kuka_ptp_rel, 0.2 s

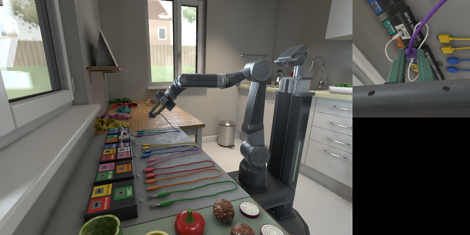R joints 13 11 78 10 47 98, 588 -153 899, 71 -2 -70, -63 40 -66, 16. Torso joints 96. Base. Camera 712 714 1103, -27 -93 -25, -96 28 -2

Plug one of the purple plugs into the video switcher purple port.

PTP_REL {A1 -4.13, A2 -0.46, A3 -1.05, A4 -4.12, A5 1.89, A6 -10.32}
GRIP(0.0)
